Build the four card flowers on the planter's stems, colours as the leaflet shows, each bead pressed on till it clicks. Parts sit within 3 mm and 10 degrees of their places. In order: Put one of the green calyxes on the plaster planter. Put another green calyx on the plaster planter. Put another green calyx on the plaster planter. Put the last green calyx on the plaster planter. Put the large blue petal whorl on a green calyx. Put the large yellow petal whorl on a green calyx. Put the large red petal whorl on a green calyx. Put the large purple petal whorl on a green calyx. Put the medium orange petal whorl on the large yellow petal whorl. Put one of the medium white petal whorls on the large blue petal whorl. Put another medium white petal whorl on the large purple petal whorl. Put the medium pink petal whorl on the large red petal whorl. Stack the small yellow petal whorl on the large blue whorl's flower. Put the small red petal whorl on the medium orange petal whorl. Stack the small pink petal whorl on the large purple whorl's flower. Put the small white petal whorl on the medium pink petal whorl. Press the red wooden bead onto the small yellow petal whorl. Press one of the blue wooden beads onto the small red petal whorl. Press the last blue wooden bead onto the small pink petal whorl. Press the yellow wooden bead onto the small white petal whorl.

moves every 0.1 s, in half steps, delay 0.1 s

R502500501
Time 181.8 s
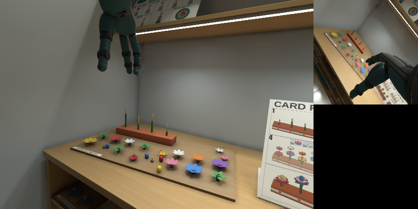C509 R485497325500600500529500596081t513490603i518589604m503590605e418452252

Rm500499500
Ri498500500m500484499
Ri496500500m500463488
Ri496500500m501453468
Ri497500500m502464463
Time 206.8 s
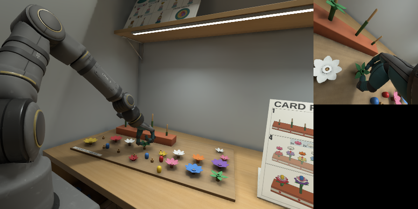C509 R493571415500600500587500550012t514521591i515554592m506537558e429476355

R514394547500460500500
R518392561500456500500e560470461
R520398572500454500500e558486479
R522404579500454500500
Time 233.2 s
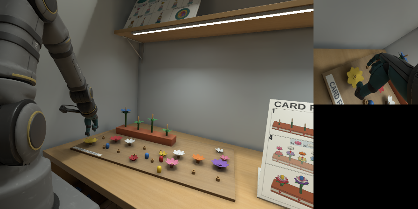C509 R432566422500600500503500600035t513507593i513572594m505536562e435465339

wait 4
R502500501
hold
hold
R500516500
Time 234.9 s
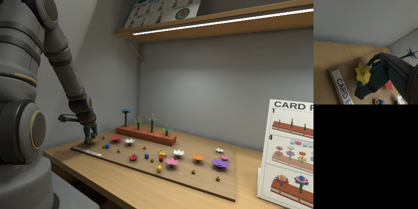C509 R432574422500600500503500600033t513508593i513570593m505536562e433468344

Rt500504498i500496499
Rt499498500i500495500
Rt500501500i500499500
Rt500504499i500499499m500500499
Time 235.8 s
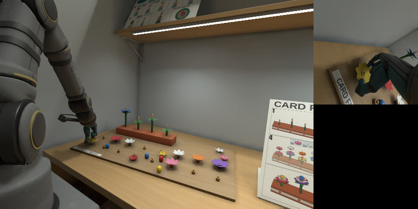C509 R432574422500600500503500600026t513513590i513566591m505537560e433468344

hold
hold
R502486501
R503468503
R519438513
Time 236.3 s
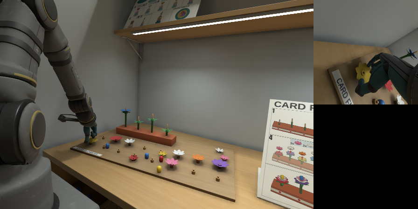C509 R432573422500600499503500600026t513513591i513566592m505537558e433468344

R538420525
R561414539
R576422549
R585432556
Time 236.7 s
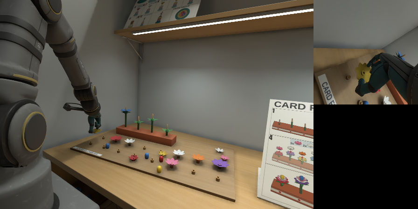C509 R437561425500600500503500600026t513513590i513566592m505537558e440465339

R590440560
R592446560501502503500
R593450561
R595456564
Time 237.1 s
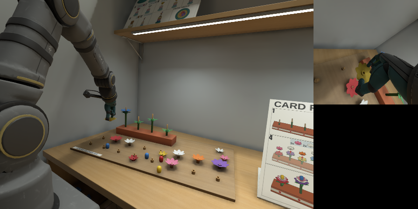C509 R452550435500600499503501600026t513513590i513566592m505537558e448466341

R598464565500502500500
R600474567e537542553
R597482564
R581492555
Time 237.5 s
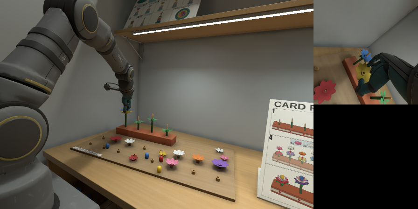C509 R469544447499600499505501600026t513513590i513566592m505537558e455471348

R562500540
R537504521
hold
hold
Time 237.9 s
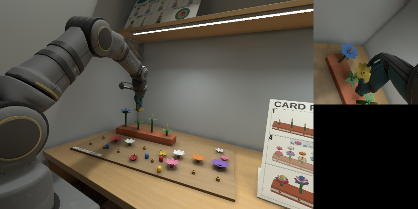C509 R480543455499600499505501600026t513513590i513566592m505537558e461479356

R500498500
hold
R500500500
R501512496503500503500
R500526494504498508500
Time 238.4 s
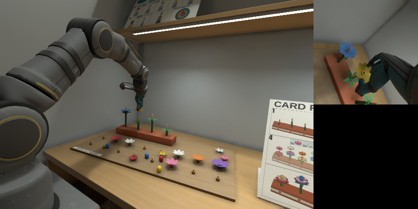C509 R481543455500600499505501600026t513513590i513566592m505537558e461479356

R502534494
R501538496
R501538498
R501540498
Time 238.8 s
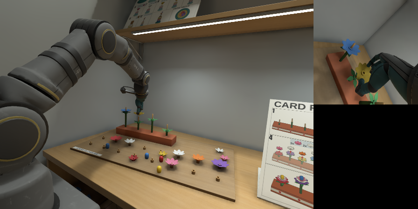C509 R481548454496600501504499600026t513513590i513566592m505537558e463480356

R501536498
R501530498
R500518500t500500501i500499500m500500501
R500508500t500497502i500503501m500500503
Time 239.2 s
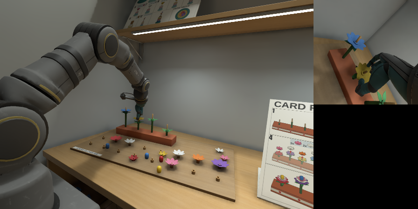C509 R481555454496600501504499600026t513513590i513566592m505537558e464482357

Rt501494502i500505502m500500504
Rt500494502i499506502m500500504
Ri500503501
Rt499498500i500501500
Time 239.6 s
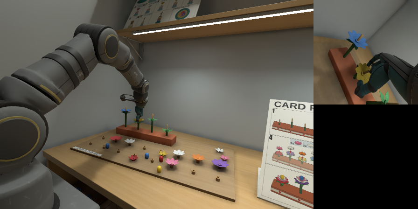C509 R480556454496600501504499600032t514509593i513571594m505536561e464482357

hold
hold
R503480499
R499460496
R486446478
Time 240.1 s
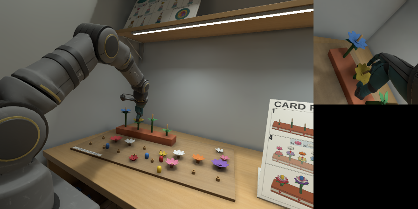C509 R481555454496600501504499600035t513507593i513571594m505536563e464482357

R467448459
R449476438499500497500
R438508428
R432538426
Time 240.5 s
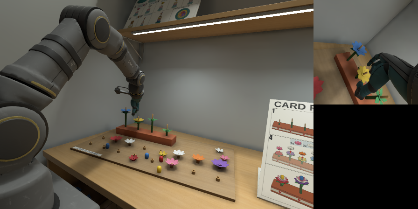C509 R475548447497600501504499600035t513507593i513571594m505536563e460475351

R433554431499498497500
R434566438
R440572446497498497500
R455566466
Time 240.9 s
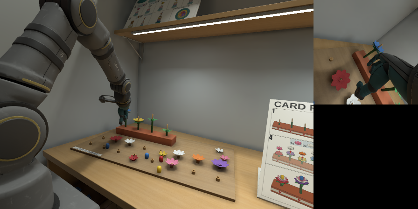C509 R463557435499600501503499600035t513507593i513571594m505536563e455469344

R472552484
R487532496
hold
R500504500
